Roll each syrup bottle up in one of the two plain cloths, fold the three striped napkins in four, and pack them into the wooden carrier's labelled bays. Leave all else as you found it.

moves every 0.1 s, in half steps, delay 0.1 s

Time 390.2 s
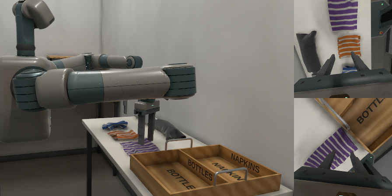C509 R505596540499600499448499414062e525522458 L487582623500600500408500462068e417518670

R495504536500456500504 L507466591503500495504
R497506536500456500500 L509466591503500495500e466488512
R497506536502456501503 L510470594503500495503
R497506536502458499500 L510472594504500493500
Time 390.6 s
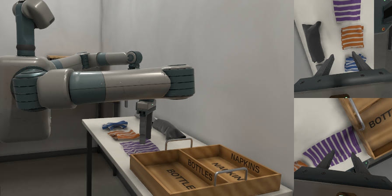C509 R504597547499600499475499403072e525523466 L489575641503600501408503462079e408517673

R495506536502458499504 L510476594504500493504
R495506534500460500500 L508478593504500493500
R496508532500464500503 L507484591504500493503
R497510526500468500500 L508488589504500493500
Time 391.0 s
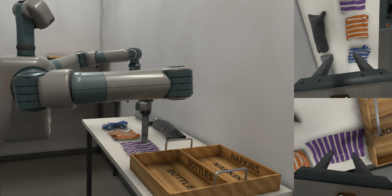C509 R504597553500600500497500400076e525524471 L490571655506600502408506462083e405517674

R496512524500470500500 L506494586504500493500e482498506
R496516522500472500500 L506496588504498493500
R497522520500472500503 L505498590504498493505
R497530518502474499500 L503500590504500493500
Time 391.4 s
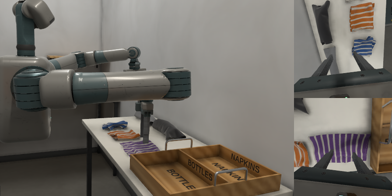C509 R503600558499600499518499402082e524527477 L492570673510599504408511462091e401517676

R498534516502476499500 L504502586506500493500
R499532512500482500500 L503500573506500493500
R499526510500486500500 L502498556504500493500
R498516506 L499498535
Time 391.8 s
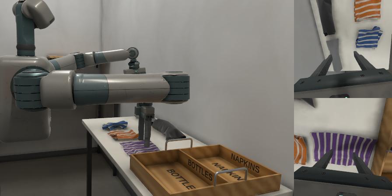C509 R503604560500600499529500404082e524529479 L492570685513599505409514462091e400518676

R498508501500496500503
R499504498 L499500504
hold
hold
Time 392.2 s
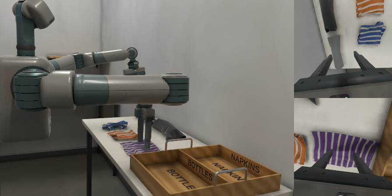C509 R503606561499600499533499406085e524531480 L492570690516599506409517463091e399519676

hold
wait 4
R499500498 L500500494
hold
hold
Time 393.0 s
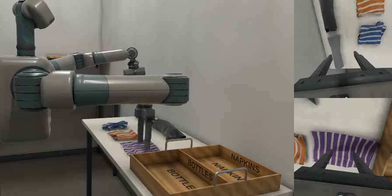C509 R503606561499600499533499406085e524531480 L493570690516599506409517462091e399519676

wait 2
R501506498502500499500
R502512499
R502520499e500504500
R502524499
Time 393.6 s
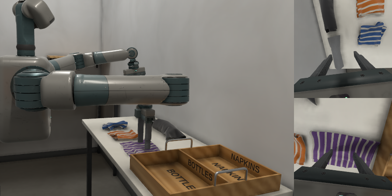C509 R503607561500600500533500406085e524531479 L493570690516599506409517462091e399519676

R502524501
R500524500
R499520498
R499516498
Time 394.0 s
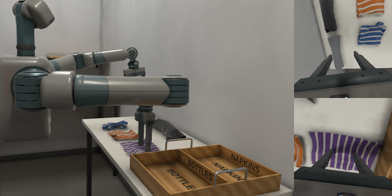C509 R504611561500600500533500406085e524533480 L493570690516599506409517462091e399519676

R499510498
hold
hold
hold
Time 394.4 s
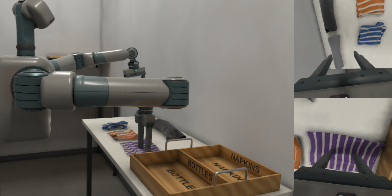C509 R504613561500600500533500406085e524534480 L493570690516599506409517462091e399519676

R499502498
R499504498
R499506498
R500508500
R500508500
hold
R499508498502500499494
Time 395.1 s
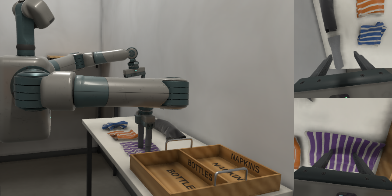C509 R504613561500600500533500406085e524534480 L492570690516599506409517462091e399519676

hold
hold
R499508498500500500500
R499508498500500500495
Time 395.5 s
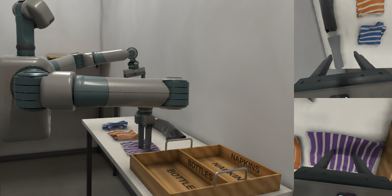C509 R504613561501600500533500406079e524534480 L492570690516599506409517462091e399519676

hold
R499506498502500501494
hold
R499508498500500500495
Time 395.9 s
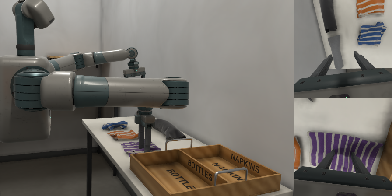C509 R504613561501600501533500406068e524534479 L492570690516599506409517462091e399519676

hold
R498508499500500500494
hold
R501508498500500500495
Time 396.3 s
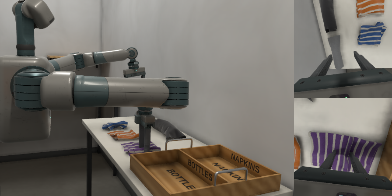C509 R504613561501600500533500406057e524534480 L492570690516599506409517462091e399519676

hold
R499508498500500500494
hold
R499506498500500500495
